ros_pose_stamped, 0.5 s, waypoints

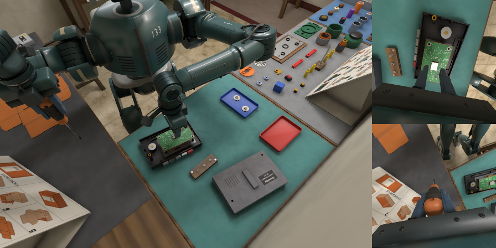R 292 -295 250, -3 0 -100, -3 100 0, 32. L 382 6 85, 0 -1 -100, -100 -8 0, 28. Base. Camera 756 -77 676, -53 18 -83, 39 92 -5
right_pose: {position: {x: 0.2915, y: -0.2947, z: 0.2502}, orientation: {x: 0.014, y: -1.000, z: 0.001, w: 0.014}}
right_gripper: {position: 0.0315}
left_pose: {position: {x: 0.3819, y: 0.0064, z: 0.0853}, orientation: {x: 0.734, y: -0.679, z: 0.004, w: 0.001}}
left_gripper: {position: 0.0279}
base: {forward: 0.0000, left: 0.0000, turn_left: 0.000}

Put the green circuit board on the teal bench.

right_pose: {position: {x: 0.2908, y: -0.2951, z: 0.2501}, orientation: {x: 0.020, y: -1.000, z: 0.001, w: 0.014}}
right_gripper: {position: 0.0005}
left_pose: {position: {x: 0.3819, y: 0.0063, z: 0.0594}, orientation: {x: 0.734, y: -0.679, z: 0.001, w: 0.001}}
base: {forward: -0.0005, left: -0.0001, turn_left: 0.000}
